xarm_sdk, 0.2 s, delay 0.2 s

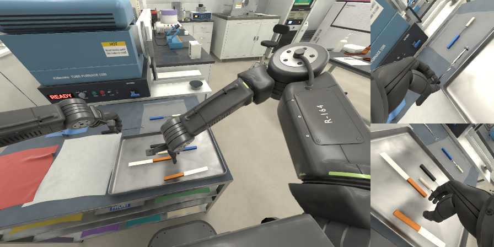R 375 -16 63, -27 -2 -96, 96 8 -27, 28, tips 13 19 104, 18 59 105, 3 60 105, -10 60 102, -23 62 92. L 542 208 91, -1 0 -100, -98 19 1, 8, tips 13 -27 104, 18 -49 105, 3 -46 105, -10 -44 102, -23 -44 92. Base. Camera 133 -14 503, 68 -13 -72, -19 -98 0
right.set_servo_cartesian([375.0, -15.7, 62.6, -164.2, -0.3, 94.4])
right.set_gripper_position(292)
right.move_thumb(12.8, 19.3, 104.4)
right.move_index(17.8, 59.3, 105.5)
right.move_middle(2.9, 59.8, 105.3)
right.move_ring(-10.2, 60.4, 102.2)
right.move_little(-23.0, 61.5, 92.1)
left.set_servo_cartesian([541.8, 208.3, 91.4, 179.7, -0.3, -100.9])
left.set_gripper_position(86)
left.move_thumb(13.2, -26.6, 104.3)
left.move_index(18.0, -48.8, 105.0)
left.move_middle(3.4, -46.0, 104.6)
left.move_ring(-10.4, -43.9, 102.5)
left.move_little(-23.2, -44.0, 92.0)
base.move(0.0, 0.0, 0.0)

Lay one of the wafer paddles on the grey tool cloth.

right.set_servo_cartesian([323.4, -21.7, 55.4, -160.3, 0.1, 93.0])
right.set_gripper_position(289)
right.move_thumb(12.9, 19.1, 104.4)
right.move_index(17.7, 58.5, 104.8)
right.move_middle(2.9, 59.9, 105.3)
right.move_ring(-10.7, 59.7, 102.6)
right.move_little(-22.9, 60.8, 92.1)
left.set_servo_cartesian([542.0, 208.4, 91.5, 179.7, -0.3, -100.9])
left.set_gripper_position(0)
left.move_thumb(11.7, -41.0, 99.4)
left.move_index(17.7, -42.8, 102.9)
left.move_middle(3.8, -39.3, 101.0)
left.move_ring(-9.8, -41.7, 101.7)
left.move_little(-23.3, -44.8, 92.0)
base.move(0.1, 0.0, 0.0)
